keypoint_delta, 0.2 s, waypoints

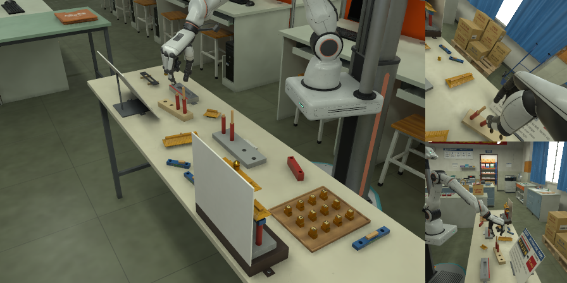R -147 608 1502, -3 100 -4, -75 -5 -66, 21, tips 21 37 177, 21 97 178, 9 62 105, -14 57 94, -30 55 85. Base. Camera 781, -1 52 86, 100 2 0

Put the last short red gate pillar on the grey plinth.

R484521519494500498500500505t500500500i500499500m500500500r500500500l500500500 B500500500
